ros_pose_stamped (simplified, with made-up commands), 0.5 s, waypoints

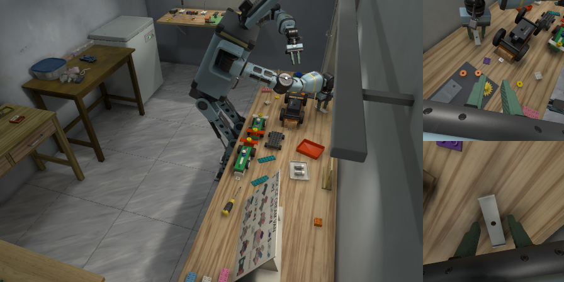R 641 -99 19, -1 0 -100, 73 69 0, 49. L 448 121 218, 26 -65 -72, -93 -36 -1, 27. Base. Camera 363 -1824 1127, -20 74 -64, 97 23 -4
right_pose: {position: {x: 0.6410, y: -0.0994, z: 0.0191}, orientation: {x: -0.396, y: -0.918, z: 0.000, w: 0.005}}
right_gripper: {position: 0.0494}
left_pose: {position: {x: 0.4481, y: 0.1208, z: 0.2183}, orientation: {x: 0.763, y: -0.526, z: 0.311, w: 0.208}}
left_gripper: {position: 0.0273}
base: {forward: 0.0000, left: 0.0000, turn_left: 0.000}

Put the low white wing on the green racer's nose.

right_pose: {position: {x: 0.6411, y: -0.0995, z: 0.0193}, orientation: {x: -0.396, y: -0.918, z: 0.000, w: 0.004}}
right_gripper: {position: 0.0134}
